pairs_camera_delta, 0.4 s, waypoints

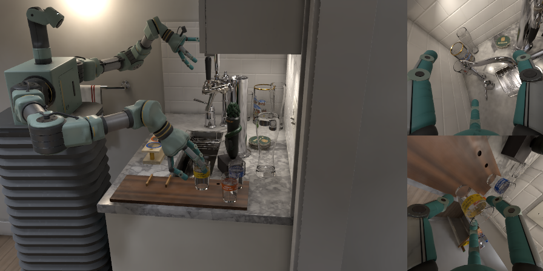R -20 99 1243, 62 70 35, 77 -62 -15, 67, tips 0 -53 147, 32 14 152, -33 14 153. L -27 -365 1798, 82 56 8, -16 37 -92, 142, tips 0 82 147, 71 -41 147, -71 -41 147. Base. Camera 678, -2 -93 -37

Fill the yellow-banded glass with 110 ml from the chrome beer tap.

R: position x=-22 y=-19 z=+12 rotation rx=+0.0 ry=-0.9 rz=-0.5 grip=-15 thumb thumb_x=+0 thumb_y=+0 thumb_z=+0 index index_x=-14 index_y=-3 index_z=-2 middle middle_x=+14 middle_y=-2 middle_z=-2 | L: position x=+0 y=+0 z=-10 rotation rx=-0.5 ry=+2.1 rz=-0.4 grip=-18 thumb thumb_x=+0 thumb_y=-13 thumb_z=+0 index index_x=-11 index_y=+7 index_z=+0 middle middle_x=+12 middle_y=+7 middle_z=+0 | base forward=+0 left=+0 turn_left=+0.0
